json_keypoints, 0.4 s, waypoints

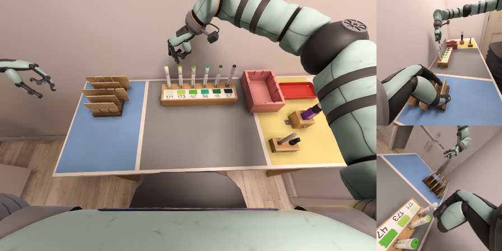R 557 34 192, 0 1 -100, -1 100 1, 0, tips 21 41 69, 14 44 106, 5 37 67. L 408 438 205, -44 -36 -82, -64 77 1, 15, tips 13 -20 104, 13 -59 105, 6 -36 62. Base. Head 0 57. Camera 123 2 552, 43 0 -90, 0 -100 0
{"right": {"points": [557.5, 33.0, 311.7, 557.5, 24.2, 191.6, 557.3, 44.2, 191.8], "thumb": [21.0, 41.1, 68.9], "index": [14.1, 43.7, 105.5], "middle": [4.7, 36.9, 66.8]}, "left": {"points": [459.9, 481.9, 304.0, 396.2, 452.0, 205.2, 419.0, 425.0, 205.0], "thumb": [13.2, -19.9, 104.5], "index": [13.0, -59.1, 105.1], "middle": [5.6, -36.5, 61.8]}, "base": [0.0, 0.0, 0.000], "head": [0.000, 0.999]}

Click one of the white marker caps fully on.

{"right": {"points": [560.7, 42.9, 318.2, 558.6, 41.9, 197.8, 557.7, 61.9, 199.3], "thumb": [17.4, 37.3, 67.4], "index": [13.9, 40.2, 104.7], "middle": [4.7, 36.9, 62.8]}, "left": {"points": [460.0, 481.7, 304.1, 396.2, 452.0, 205.3, 419.1, 424.7, 205.1], "thumb": [13.3, -19.8, 104.5], "index": [12.9, -59.3, 105.6], "middle": [5.6, -36.5, 61.7]}, "base": [0.0, 0.1, 0.000]}
